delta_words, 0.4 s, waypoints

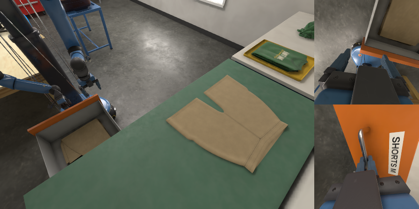R -658 881 596, 55 50 -67, 32 -87 -38, 12. L -455 716 677, 0 100 0, -70 0 -72, 94. Base. Camera 970, -1 79 61, 100 2 0

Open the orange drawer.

R left 1 down 1 away 1 tipaway 0 close 12 L right 0 B487501500
